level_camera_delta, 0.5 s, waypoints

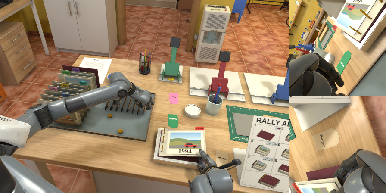R 263 788 542, -24 14 96, 34 94 -6, 13, tips 17 32 124, 25 62 124, 6 60 124, -13 42 59. L 20 784 826, 13 93 34, -98 7 19, 12, tips 17 -33 123, 25 -62 124, 6 -61 124, -13 -41 66. Base. Camera 870, 2 65 76, 100 -3 0

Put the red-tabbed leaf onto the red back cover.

R500521491464509511501t500499500i500501500m500501500r500499507 L499506503500500500501t500500500i500500500m500500500r500500500 B500500500
